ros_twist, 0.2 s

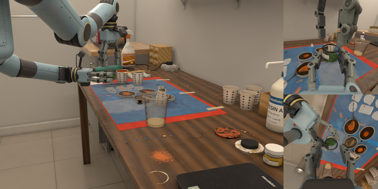R 617 -91 938, -1 0 -100, 94 -34 -1, 55. L 619 -97 885, 34 -94 -1, -94 -34 0, 47. Camera -356 -695 1144, 87 41 -29, 42 -91 0

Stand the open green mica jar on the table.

right_twist: {linear: {x: 0.003, y: 0.000, z: -0.059}, angular: {x: 0.00, y: 0.00, z: 0.00}}
right_gripper: {position: 0.054}
left_twist: {linear: {x: 0.000, y: 0.000, z: 0.000}, angular: {x: 0.00, y: 0.00, z: 0.00}}
left_gripper: {position: 0.037}
